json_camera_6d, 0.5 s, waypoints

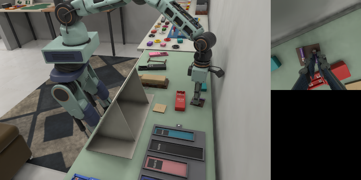R 286 44 904, 6 82 57, -42 54 -73, 9. Base. Camera 588, -6 -83 -56
{"arm": {"position": [0.286, 0.044, 0.904], "rotation": [0.907, 0.191, -0.375, -0.417, 0.540, -0.731], "gripper": 0.009}, "base": [0.000, 0.000, 0.000]}

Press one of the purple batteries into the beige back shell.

{"arm": {"position": [0.282, 0.008, 0.882], "rotation": [0.907, 0.191, -0.376, -0.417, 0.540, -0.731], "gripper": 0.006}, "base": [0.000, 0.000, 0.000]}
